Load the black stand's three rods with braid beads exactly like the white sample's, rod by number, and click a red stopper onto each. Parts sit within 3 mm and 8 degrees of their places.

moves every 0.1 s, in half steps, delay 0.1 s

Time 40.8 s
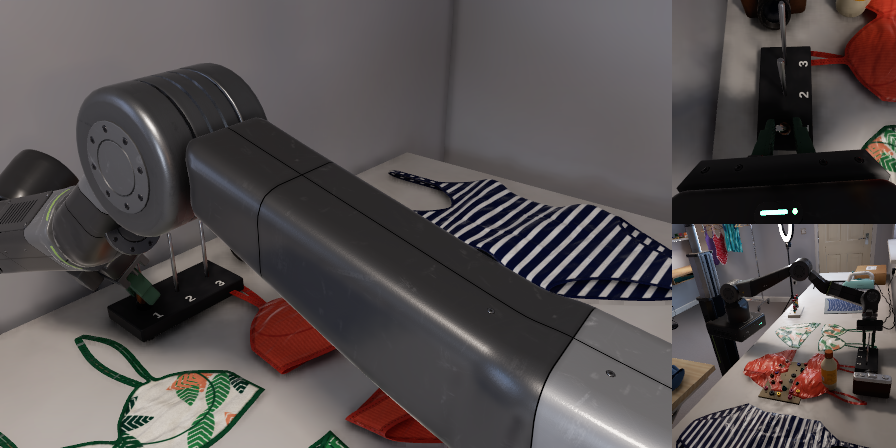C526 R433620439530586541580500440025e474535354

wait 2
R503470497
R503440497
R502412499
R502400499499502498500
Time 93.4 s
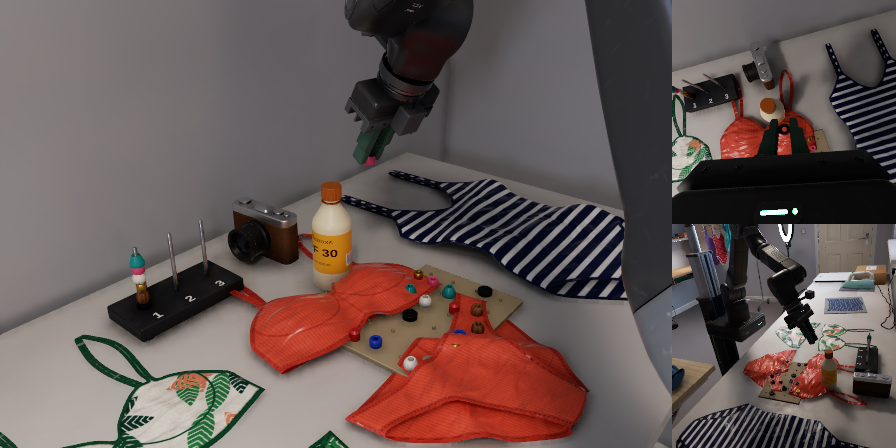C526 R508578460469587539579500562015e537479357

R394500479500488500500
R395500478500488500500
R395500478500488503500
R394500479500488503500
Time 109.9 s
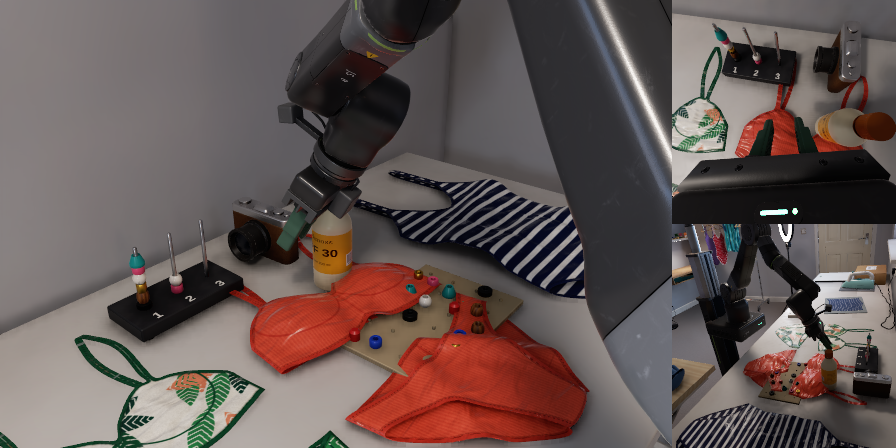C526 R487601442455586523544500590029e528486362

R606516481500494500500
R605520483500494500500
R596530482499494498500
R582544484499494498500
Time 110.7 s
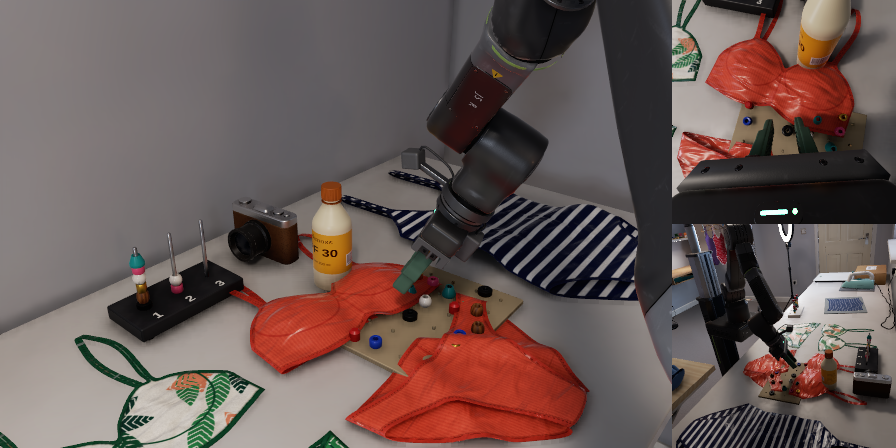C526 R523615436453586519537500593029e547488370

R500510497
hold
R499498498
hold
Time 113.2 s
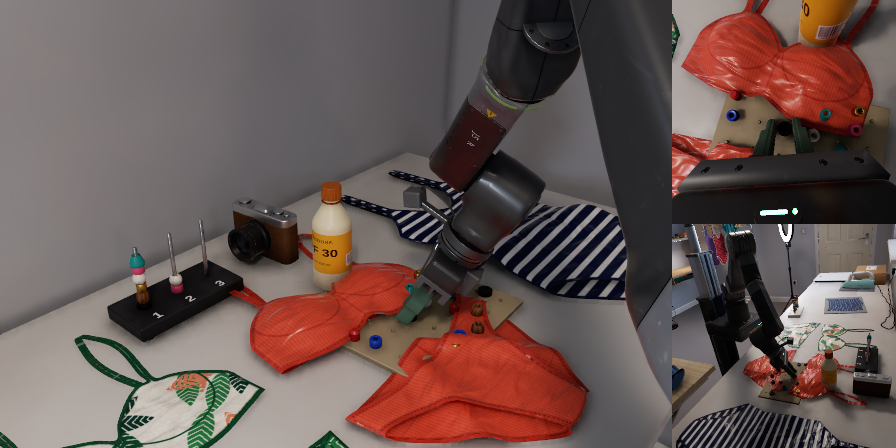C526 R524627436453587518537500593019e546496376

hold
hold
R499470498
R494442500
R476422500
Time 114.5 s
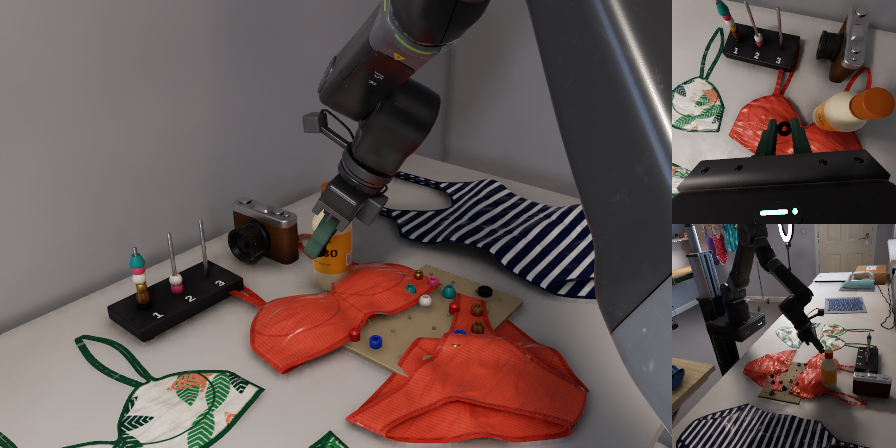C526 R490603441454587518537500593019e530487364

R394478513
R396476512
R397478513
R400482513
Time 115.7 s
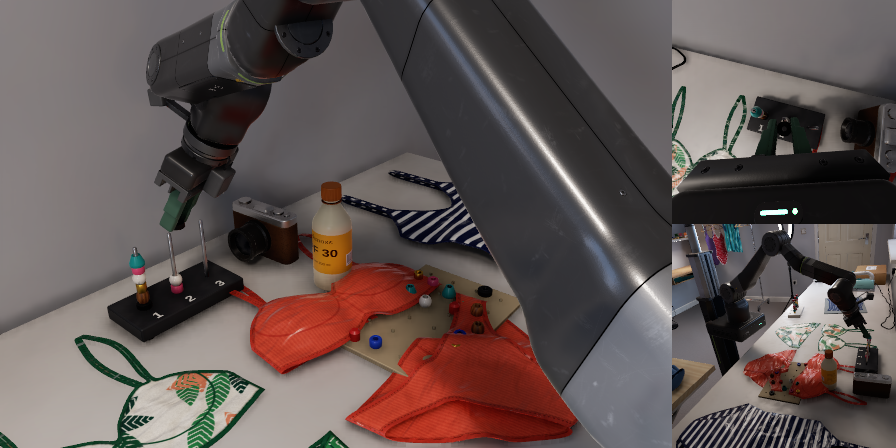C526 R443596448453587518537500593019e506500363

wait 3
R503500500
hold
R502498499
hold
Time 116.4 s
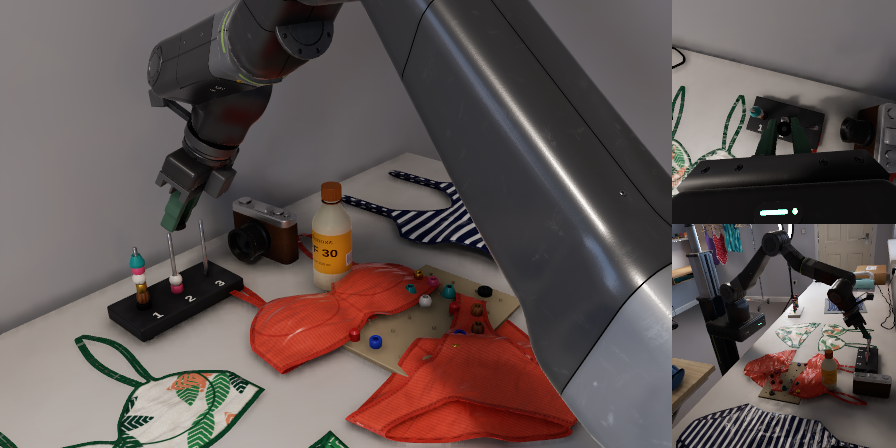C526 R443596448453587518537500593019e506500363

hold
R487502503
R476504505
R479508503
R490506501
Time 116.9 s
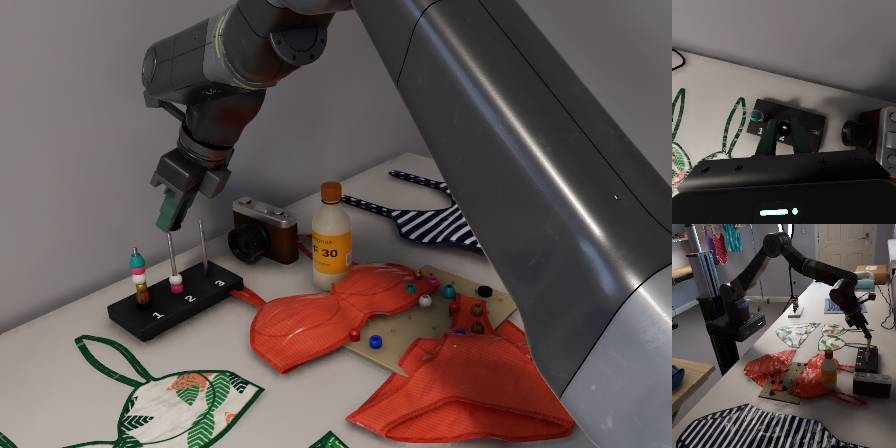C526 R441597449454587518537500593019e504502364

R497508500
R500512500
R502516499
R502520499
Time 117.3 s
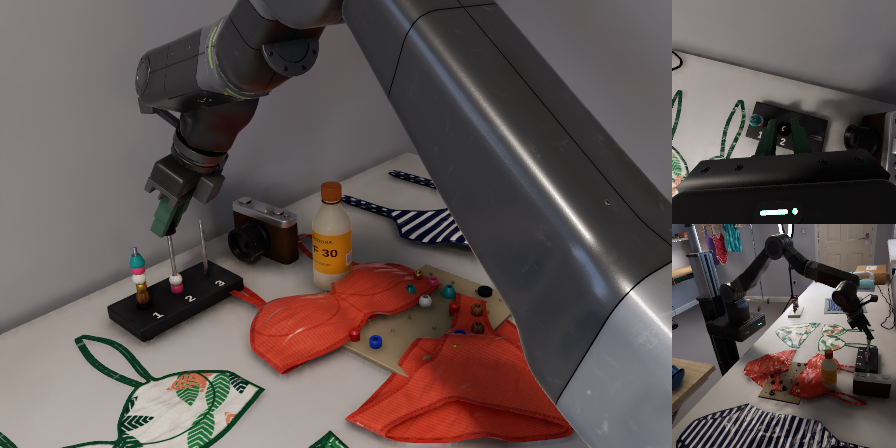C526 R439599449453587518537500593019e503504364

R502528499
R500536497
R500546497
R500548497
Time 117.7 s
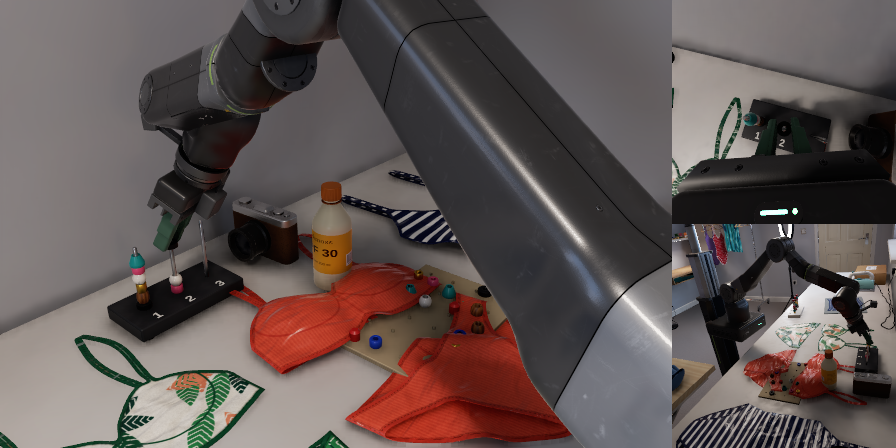C526 R439606449453587518537500593019e502507366

R502540499
R502528499
R502514499
R502508499500500500510
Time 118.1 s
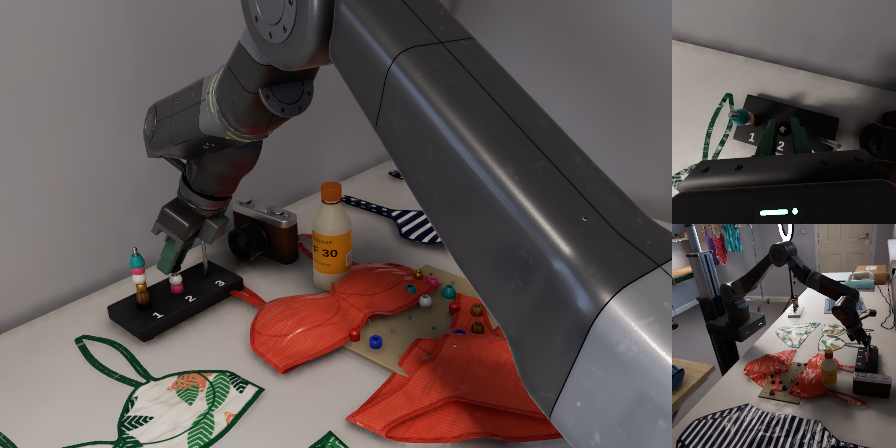C526 R439615449453587518537500593019e501512368

hold
hold
hold
hold
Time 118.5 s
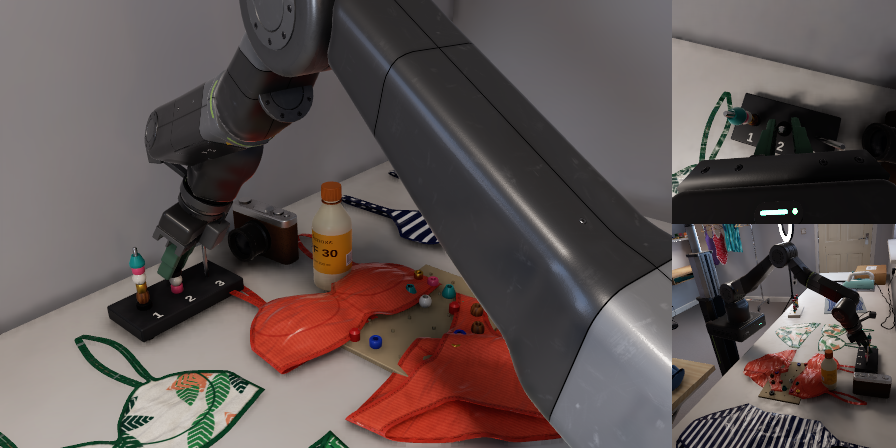C526 R439616449453587518537500593029e500513368

hold
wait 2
R500470497
R502438499
R504410499
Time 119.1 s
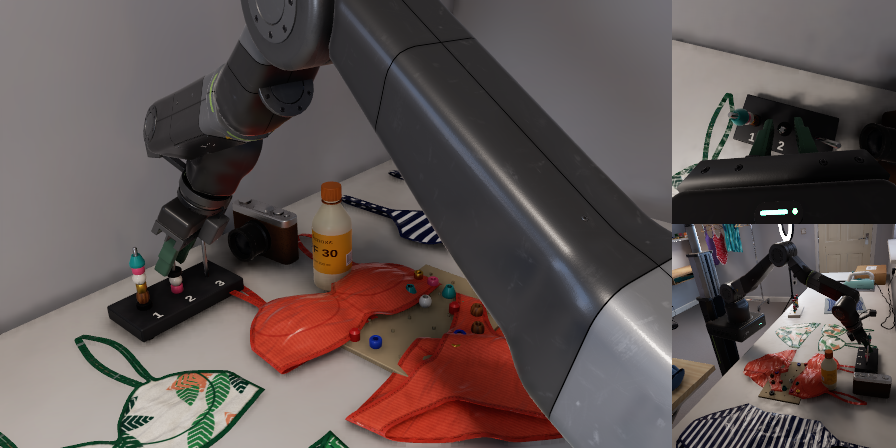C526 R439612449453587518537500593029e501511368

R514404498
R541414498500498500500
R574434499500496500500
R595452502500496500500
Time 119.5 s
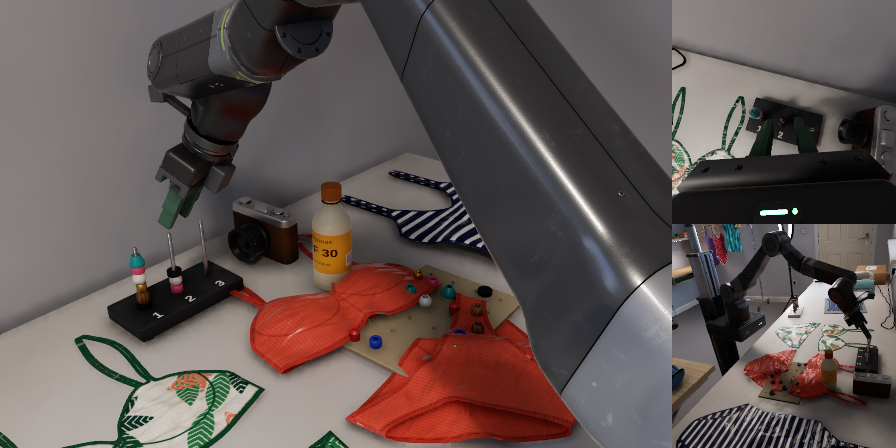C526 R445594449453587518536500593029e506501363

R605462501500494500500
R608466501500492500500
R609466500500492500500
R608468499499492498500
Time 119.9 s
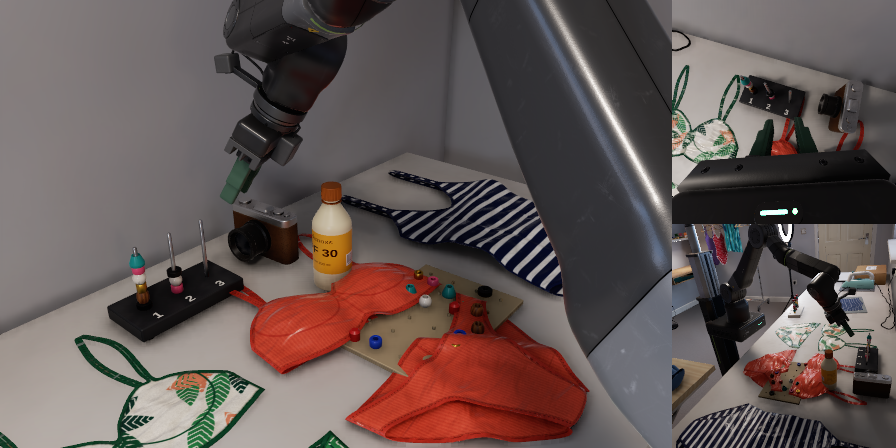C526 R468585450452586516531500595029e519490362

R609468500499492498500
R608468501500494500500
R608466501500492500500
R608468499499492498500
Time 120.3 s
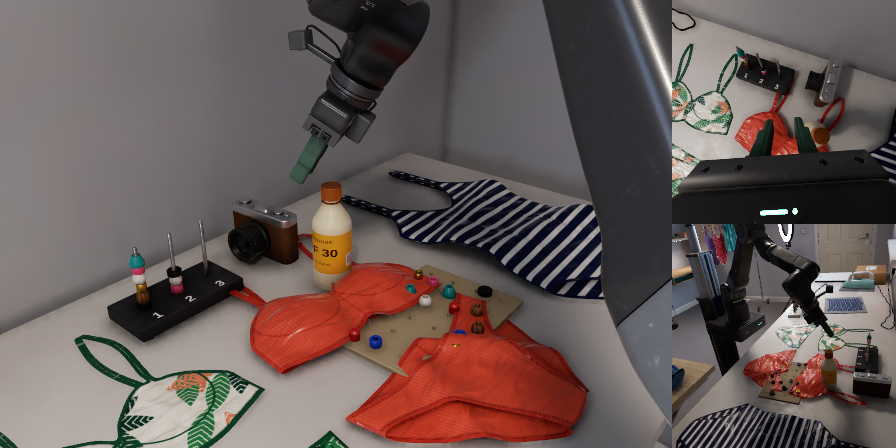C526 R491579450451586513526500596029e532484361

R606472500499492498500
R598488499500492500500
R588510500500494500500
R571548499500494500500
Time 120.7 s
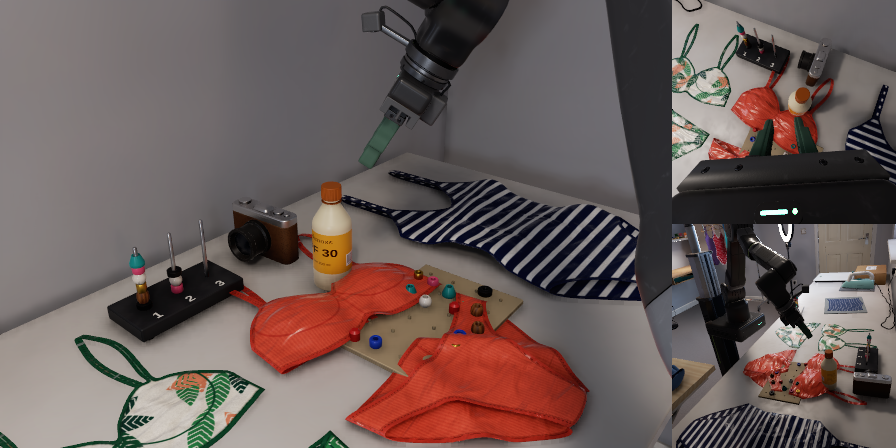C526 R513575450451586510521500598029e543480361

R554582498500492500500
R536602498502492499500
R523606496502494499500
R514604495500496500500
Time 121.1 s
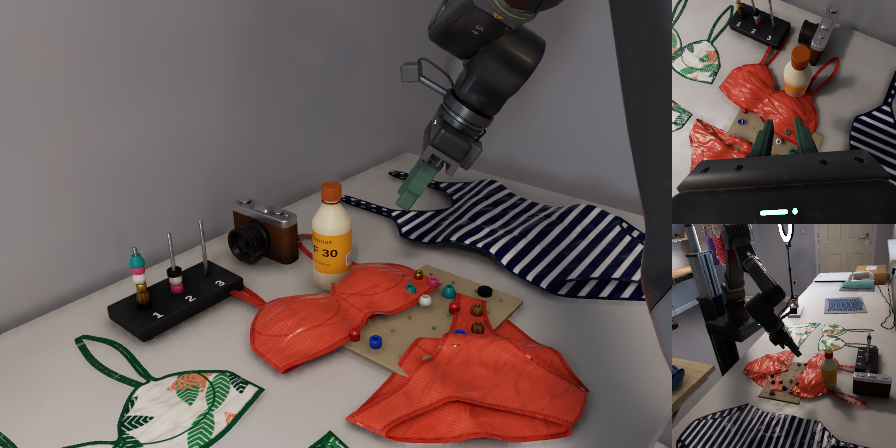C526 R524593451450586508515500599029e548487368

R510600496500496500500
R504584499500496500500
R502566499
R500544497502498499500
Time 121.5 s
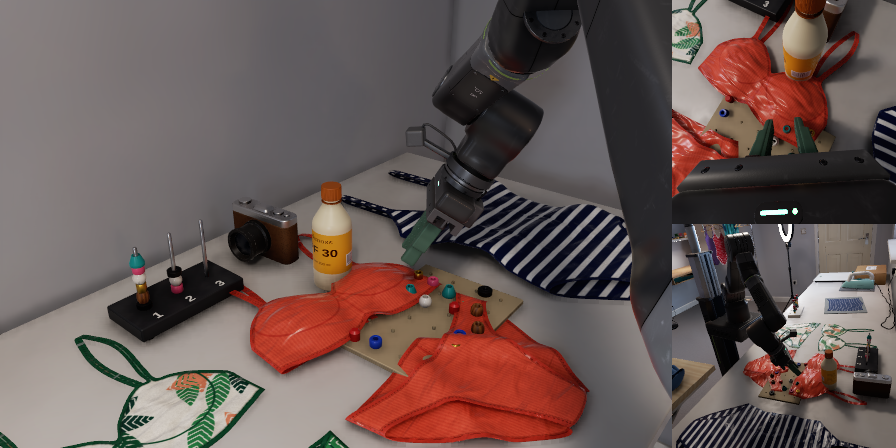C526 R526613451450586506512500599029e549498378

R500526497
R499512496
R500502497
hold
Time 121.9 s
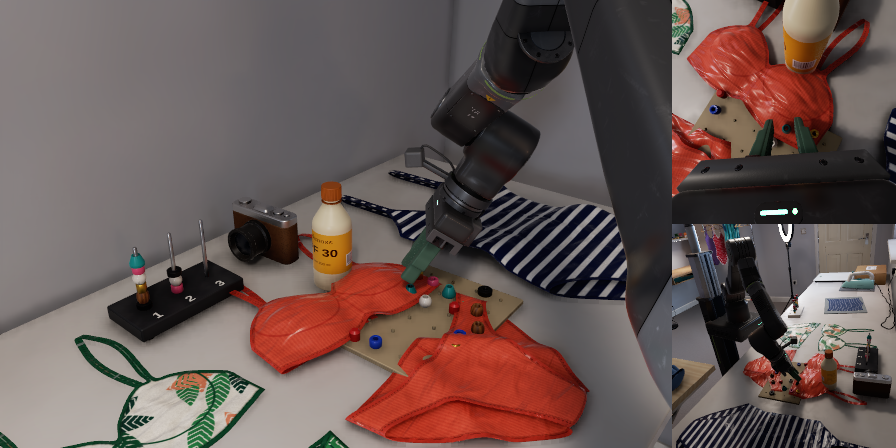C526 R526619450450587506512500599029e549502380

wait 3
R497496497
hold
R499498498
hold
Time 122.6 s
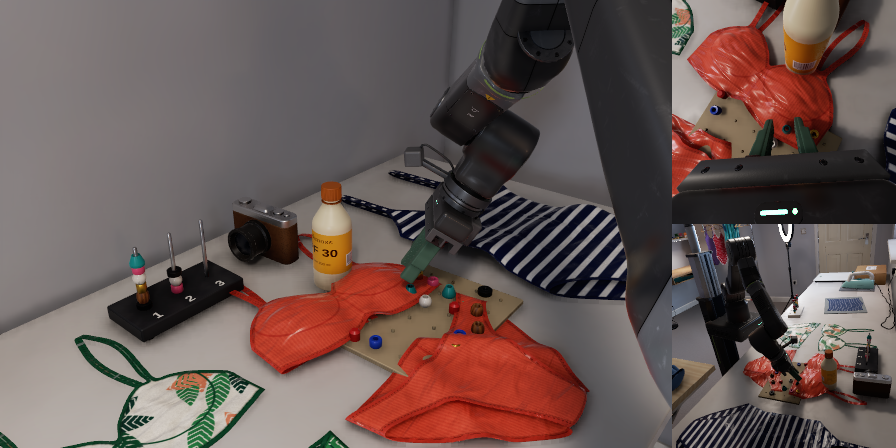C526 R525619450450587506512500599029e548501380

hold
R499516498
R498534501
R498538501
R499528498
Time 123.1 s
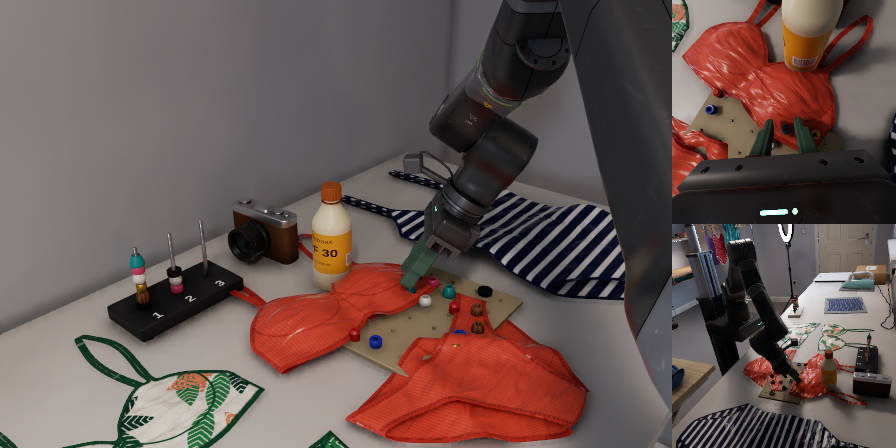C526 R525622451450587506512500599029e548504382

R499516496
R500510497
hold
hold
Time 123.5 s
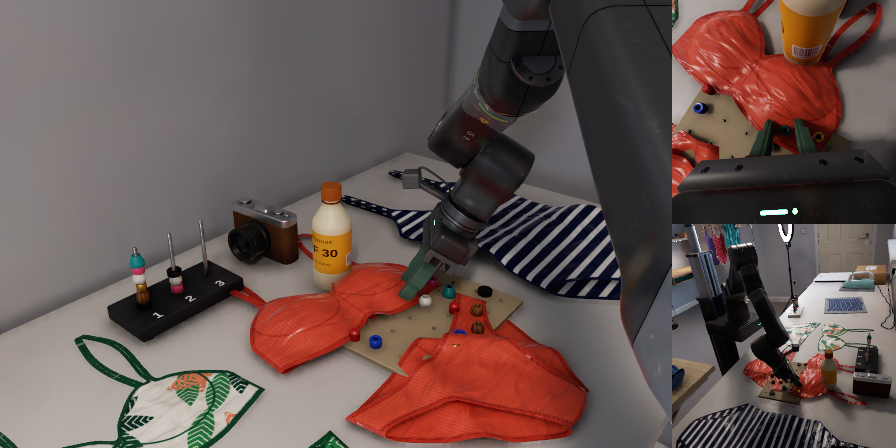C526 R525627451450587506512500599029e548507384

R500496497500500500471
hold
hold
hold
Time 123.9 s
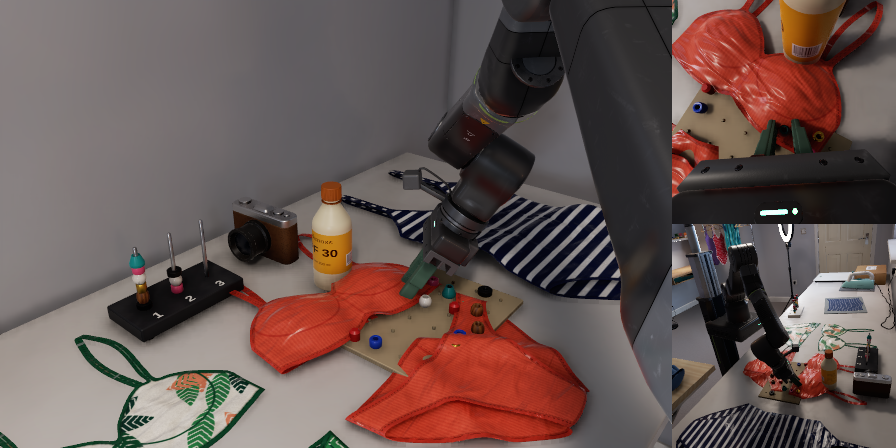C526 R525627451450587506512500599020e548507384

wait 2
R499472498
R499442498
R500414497
R500400497
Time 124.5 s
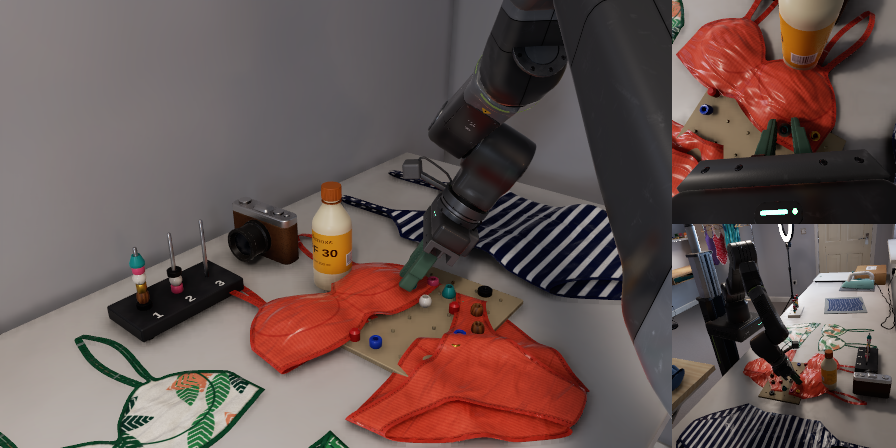C526 R525622451450587506512500599020e548504382

R500392497
R499390498
R493390498
R487396498
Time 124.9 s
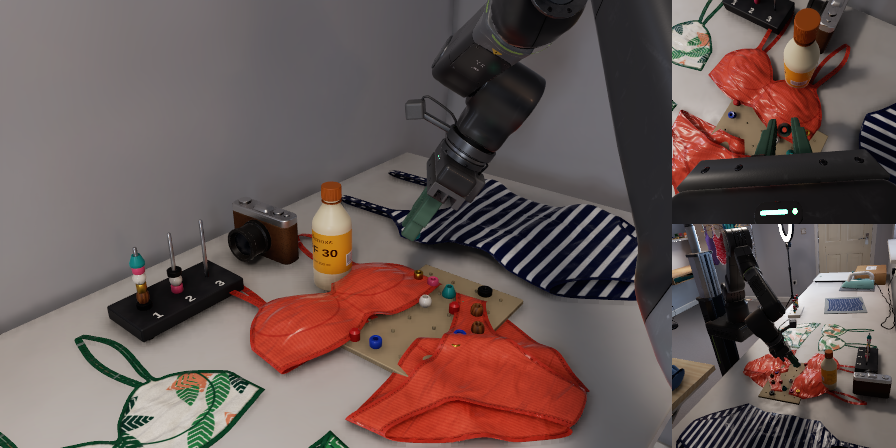C526 R525599451450587506512500599020e549491373

R462414496
R435436496
R411466496
R400492495
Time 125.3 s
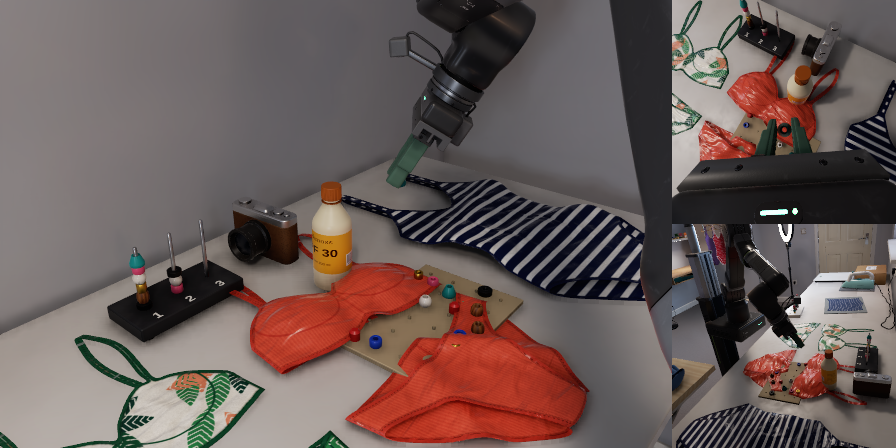C526 R517581451450587506512500599020e546484365

R394506494
R394512494
R394514494
R394512494
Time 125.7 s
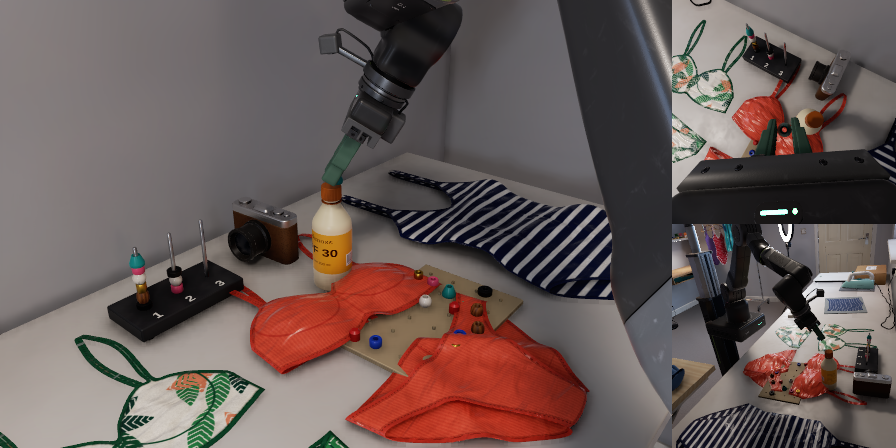C526 R495582450451587505512500599020e535486365

R393512493
R394512494
R394514494
R394514494
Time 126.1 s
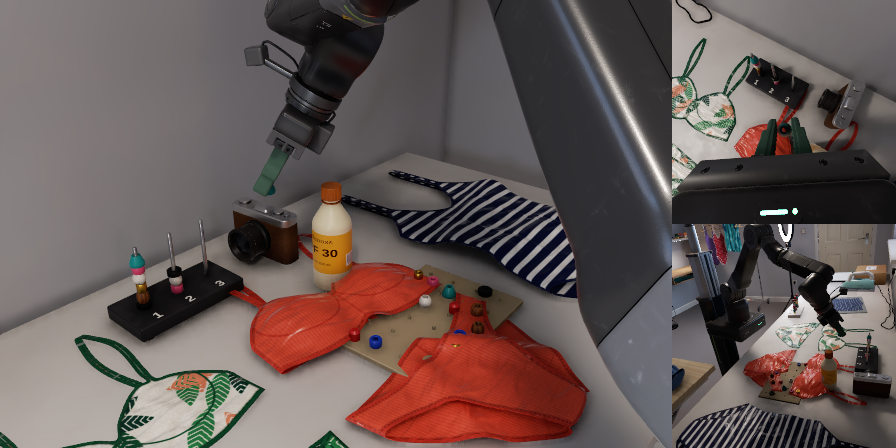C526 R475584450451587505512500599020e523491365

R401522494
R413530494
R432534496
R452534497
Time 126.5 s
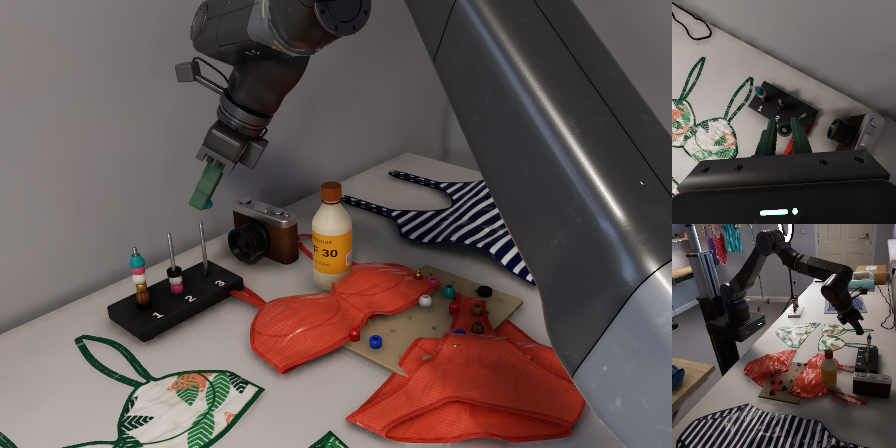C526 R451590449451587506512500599020e512500366

R472528498
R485518498
R495508497
hold
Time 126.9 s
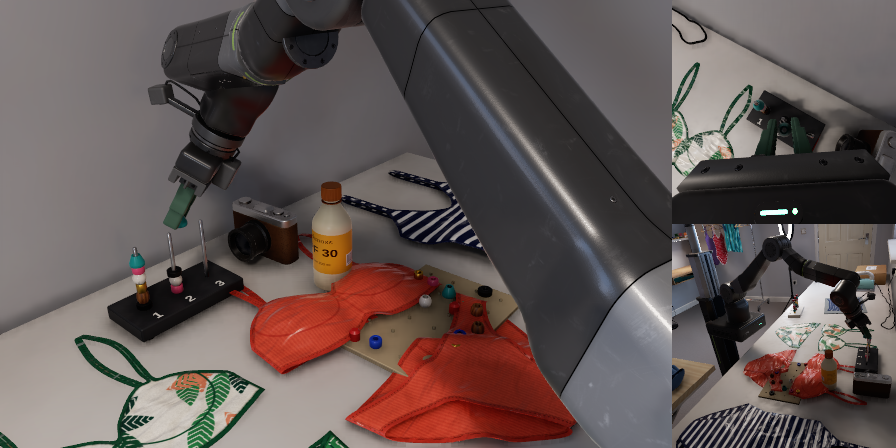C526 R443596449450587506512500599020e507505368

hold
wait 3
R503498500
hold
R502500499
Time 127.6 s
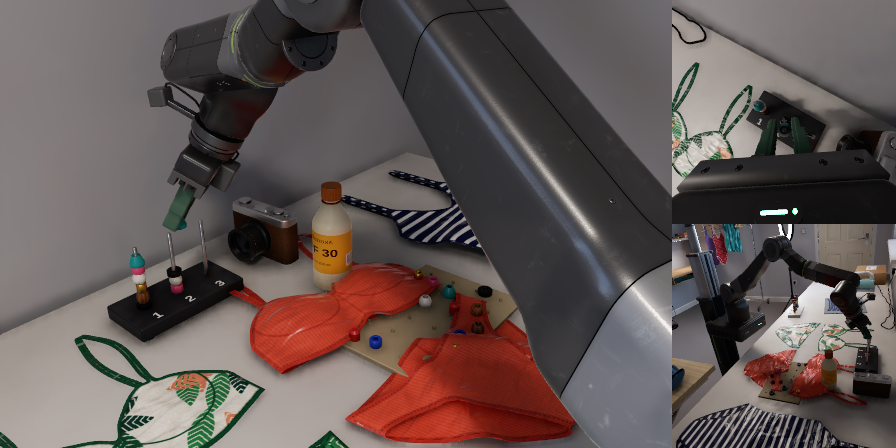C526 R443597449450587506512500599020e507505368

hold
hold
R486500496
R473502497
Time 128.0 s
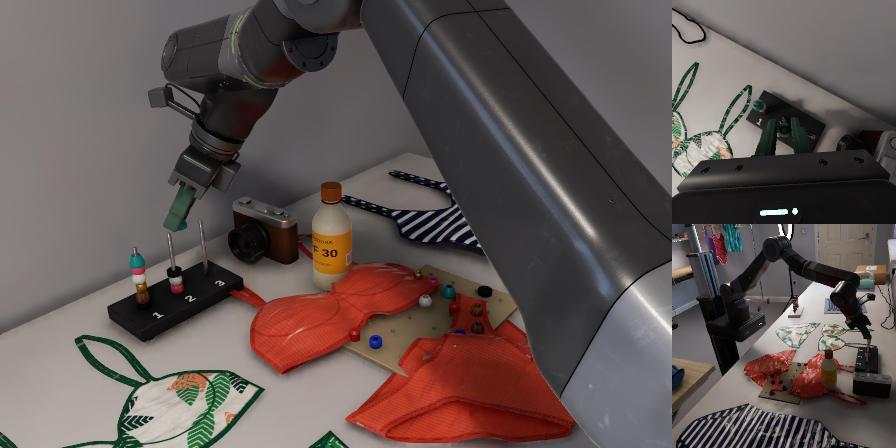C526 R443597449450587506512500599020e507505368

R477504499
R489506499
R497508500
R500512497
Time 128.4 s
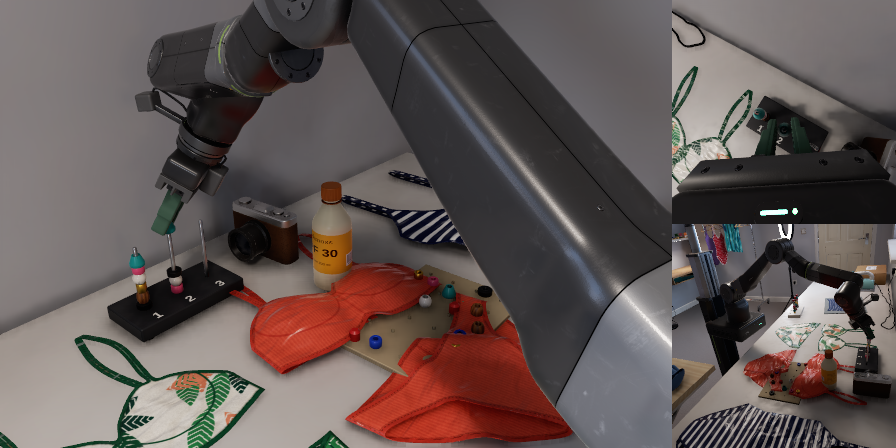C526 R439598449450587506512500599020e504508368

R502518499
R502526499
R502540499
R500548497
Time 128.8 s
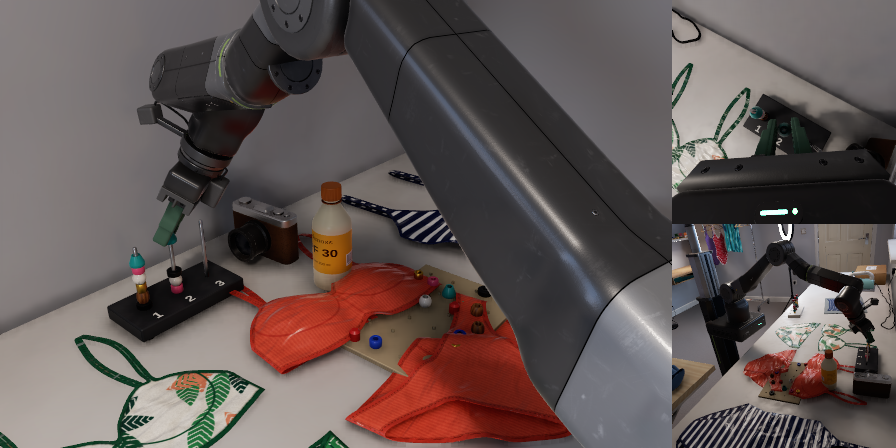C526 R439602449450587506512500599020e504510369

R500544497
R500534497
R500520497
R502512499500500500510
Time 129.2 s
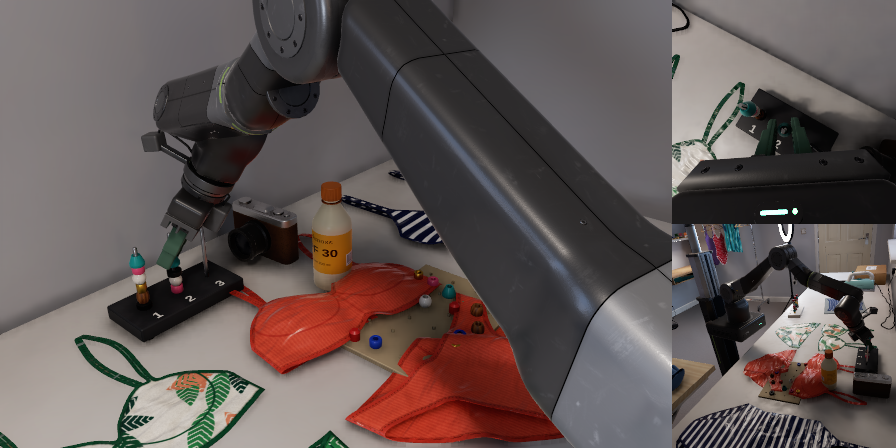C526 R439612449450587506512500599020e502515371

R502504499500500500509
hold
hold
hold
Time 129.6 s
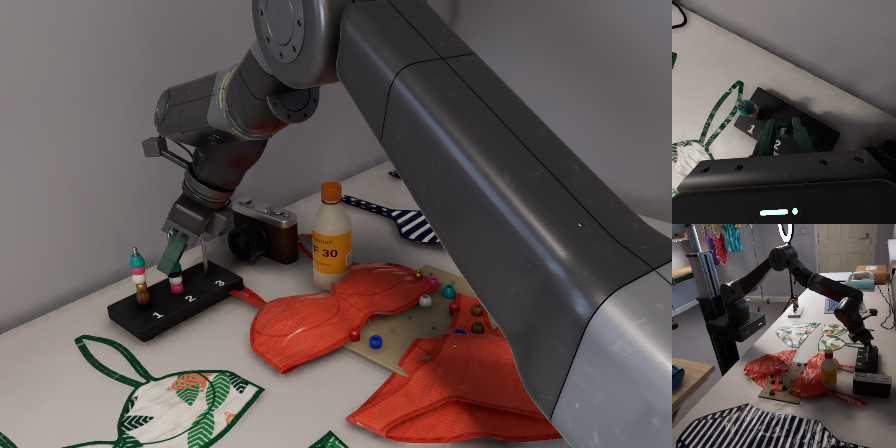C526 R439614449450587506512500599030e502516371

hold
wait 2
R500470497
R500440497
R502416499
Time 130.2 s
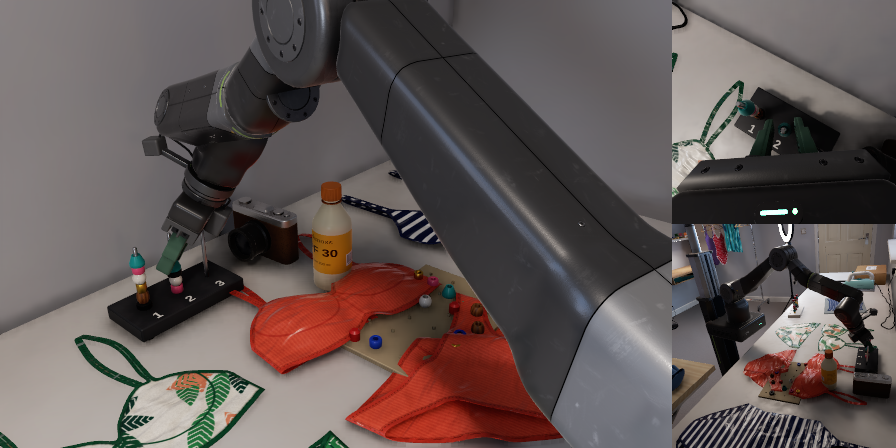C526 R439612449450587506512500599029e502514371

R503410497500498500500
R517422493500496500500
R538446485500492500500
R568478478500490500500
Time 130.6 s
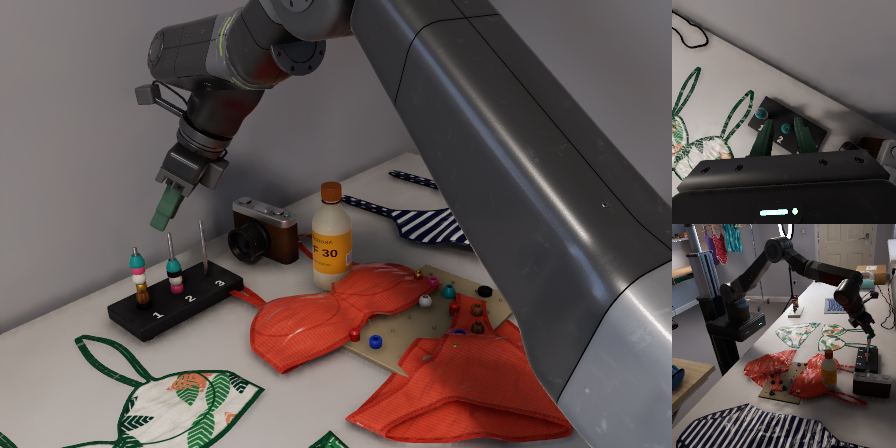C526 R440594448450587505510500599029e506505367

R591504471500488500493
R600520465500486500500
R602524464500484500500
R603524463499482498500
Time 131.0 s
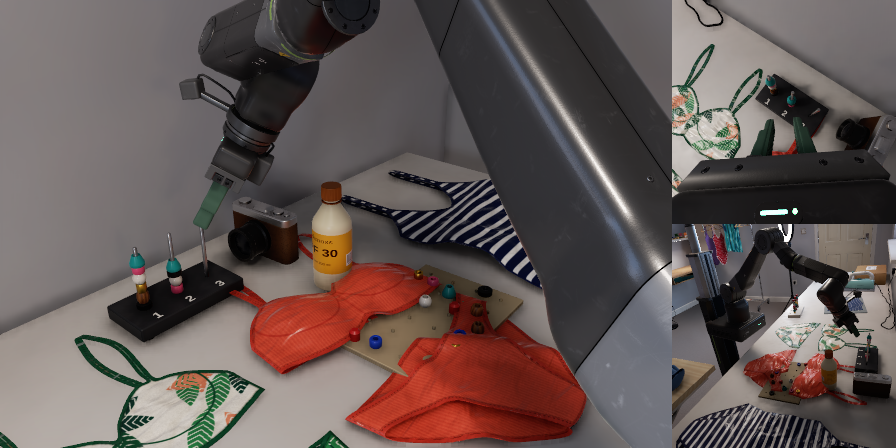C526 R455593443450586502503500600027e515496365

R604524464499482498500
R603524466499484498500
R602526464499484498500
R602526464500482500500
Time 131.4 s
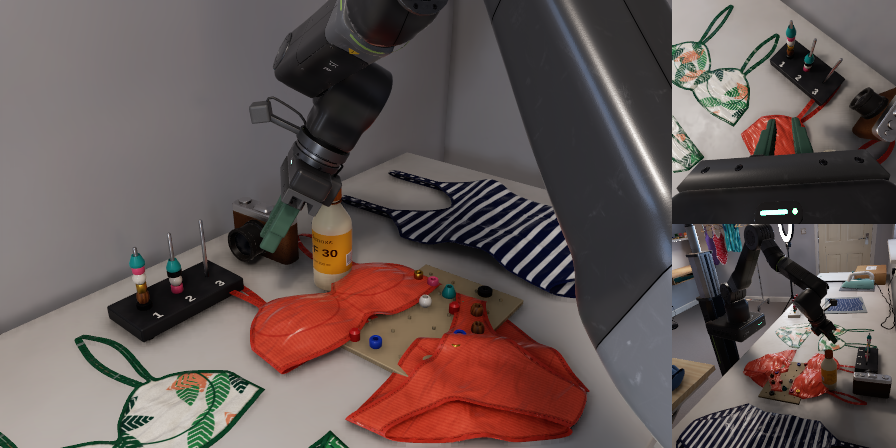C526 R480599435450587495489500599022e526491366

R603526463500482500500
R603524463499482498500
R603524463499482498500
R602526464500484500500
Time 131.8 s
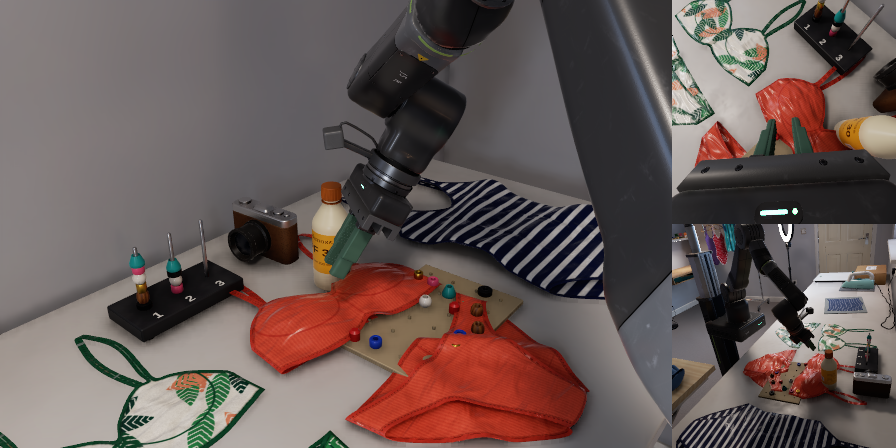C526 R502605428451587488476500597022e536488367

R602526464500486500500
R597526465499486498500
R590526469499488498500
R573530474500490500500
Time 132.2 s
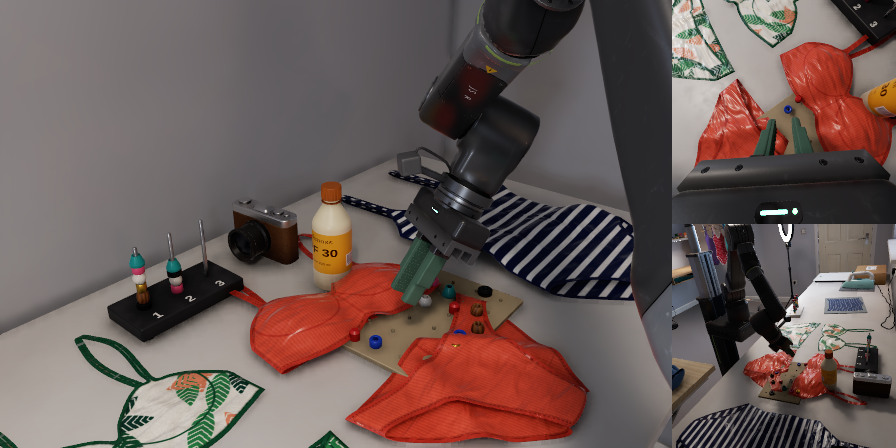C526 R524611420453586483466500594022e547488370

R554530479500494500500
R531528486500496497500
R513520494
R503510497
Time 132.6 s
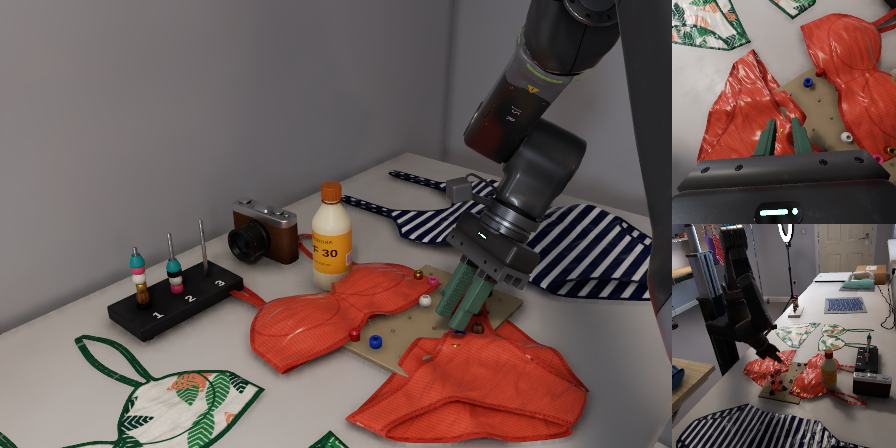C526 R536617416454586480461500592022e553491373

hold
hold
R502516499
R504534499
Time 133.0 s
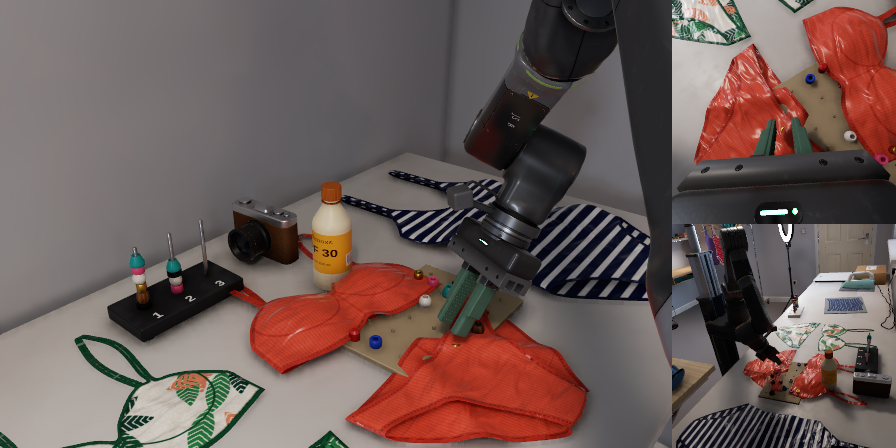C526 R536619416454587480460500592022e553492374

R504536499
R502524499
R500516497
R499508498
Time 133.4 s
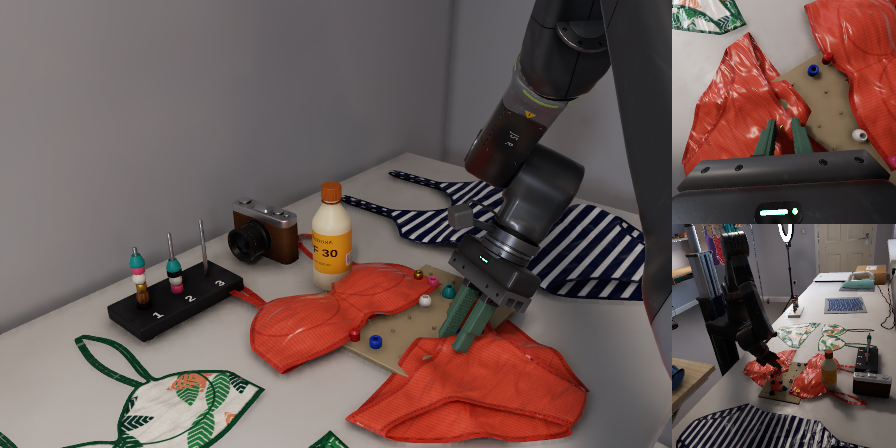C526 R537625416454587480460500592022e553496377

R499504498
R500500497
hold
R500498497500500500478
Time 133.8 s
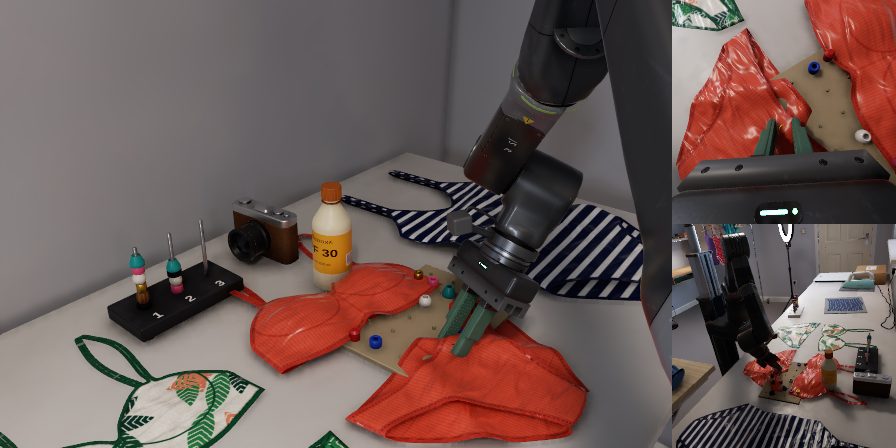C526 R537627416454587480460500592022e553497378

hold
hold
hold
hold
hold
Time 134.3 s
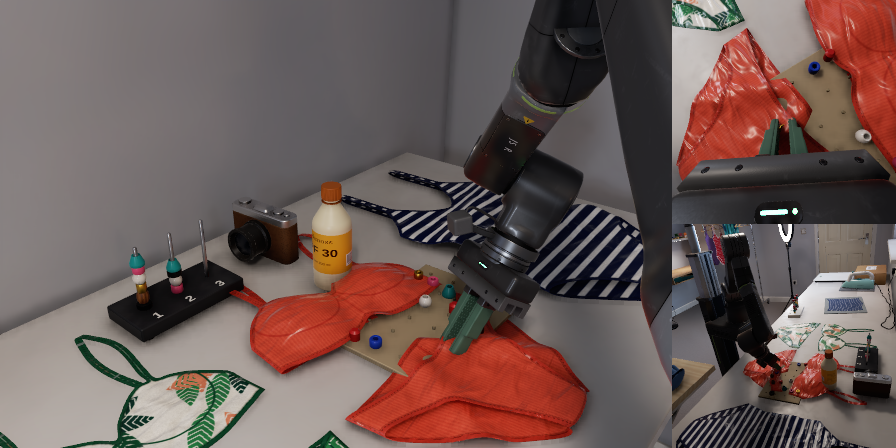C526 R537627416454587480460500592013e553498378

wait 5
R497498497
hold
hold
hold
R500472497
R497444500500502500500
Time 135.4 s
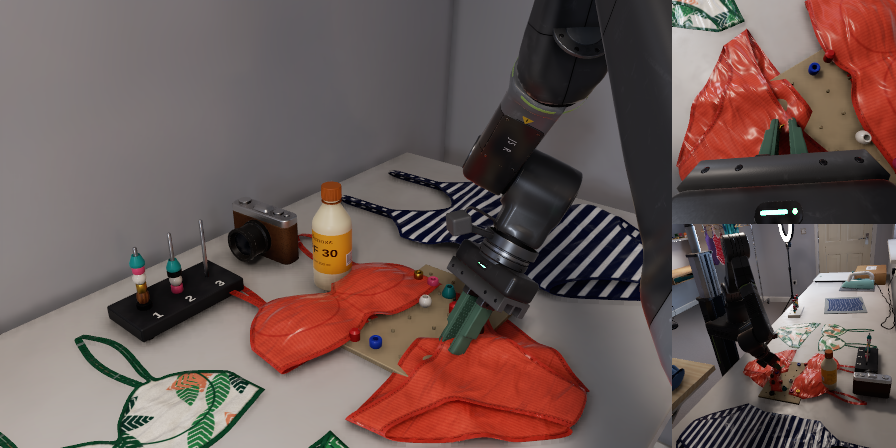C526 R537627416454587480460500592013e553497378

R478422506500504500500
R455418513500504500500
R433428521500506500500
R417446527500508500500
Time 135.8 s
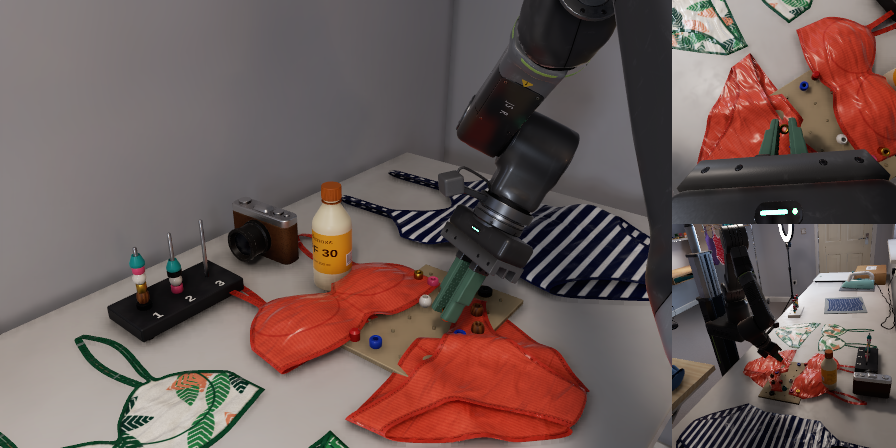C526 R532613418454587481463500593013e551489371

R406462529501508502500
R402470530501506502500
R400474532501508502500
R400474532501508502500
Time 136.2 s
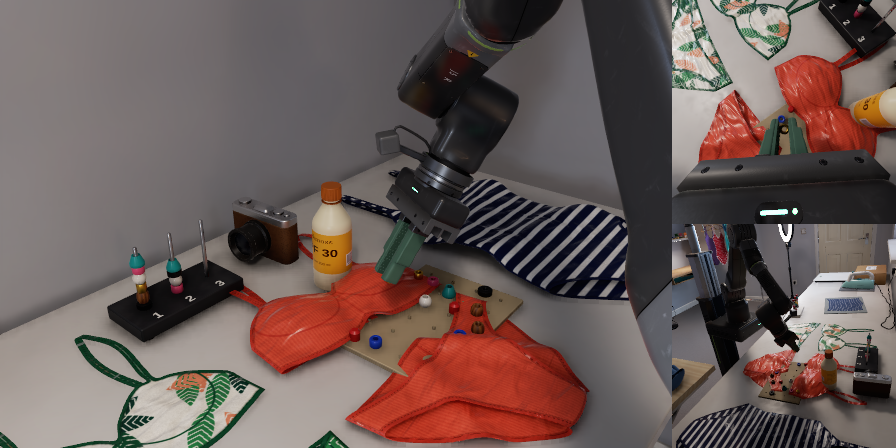C526 R513604425453587484467500595013e541487367

R401474533501508502500
R403474532500510500500
R402474530500510500500
R402474530501508502500
